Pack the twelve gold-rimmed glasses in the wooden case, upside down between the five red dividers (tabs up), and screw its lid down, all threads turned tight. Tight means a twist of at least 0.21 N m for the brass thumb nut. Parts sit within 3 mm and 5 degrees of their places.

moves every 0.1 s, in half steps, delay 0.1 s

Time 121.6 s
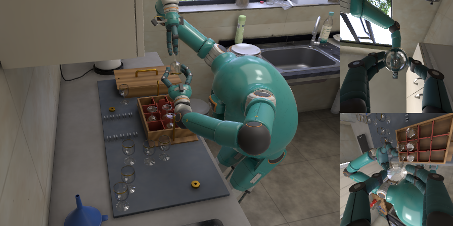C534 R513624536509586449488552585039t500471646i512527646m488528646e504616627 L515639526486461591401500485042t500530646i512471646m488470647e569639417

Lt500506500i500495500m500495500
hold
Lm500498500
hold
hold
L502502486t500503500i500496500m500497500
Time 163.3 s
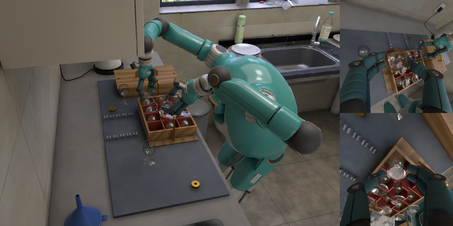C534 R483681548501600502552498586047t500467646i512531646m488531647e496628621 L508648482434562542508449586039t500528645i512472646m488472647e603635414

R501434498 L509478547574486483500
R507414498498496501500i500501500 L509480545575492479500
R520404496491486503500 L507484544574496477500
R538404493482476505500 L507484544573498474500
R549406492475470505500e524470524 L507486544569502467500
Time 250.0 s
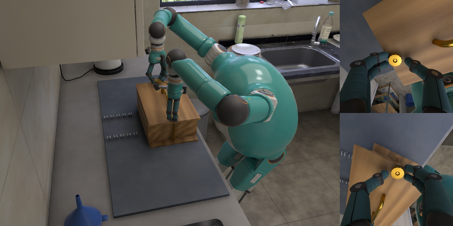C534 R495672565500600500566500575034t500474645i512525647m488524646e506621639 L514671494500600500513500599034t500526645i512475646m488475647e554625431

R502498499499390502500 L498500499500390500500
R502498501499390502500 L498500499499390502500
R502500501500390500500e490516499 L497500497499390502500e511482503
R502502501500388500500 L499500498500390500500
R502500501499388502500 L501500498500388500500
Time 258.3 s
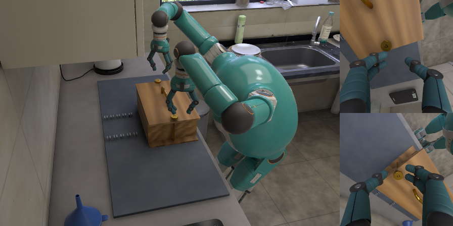C534 R498661575500600500591500459038t500472646i512527647m488527647e516615647 L522660487500600500599500487037t500528646i512473647m488473647e559628426

R511478533 L524476476
R505488516 L512488489
L503496497
hold
hold
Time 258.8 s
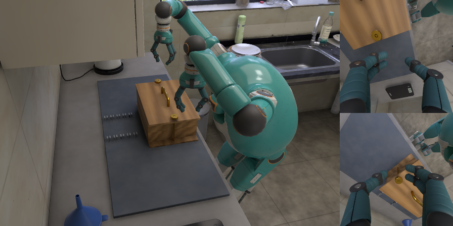C534 R501655583501600500591499459038t500472646i512527647m488527647e521616653 L528654481500600500599500487037t500528646i512473647m488473647e565628424

hold
hold
hold
hold
hold
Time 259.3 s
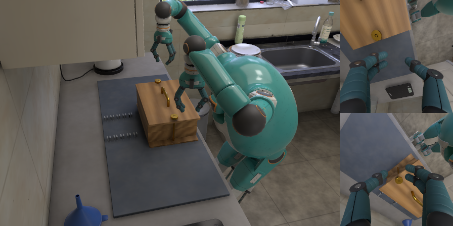C534 R501655583501600500591499459038t500472646i512527647m488527647e521616653 L528654481500600500599500487037t500528646i512473647m488473647e565628424

hold
hold
hold
hold
hold
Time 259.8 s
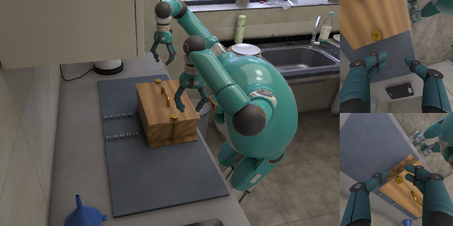C534 R501655583501600500591499459038t500472646i512527647m488527647e521616653 L528654481500600500599500487037t500528646i512473647m488473647e565628424

done
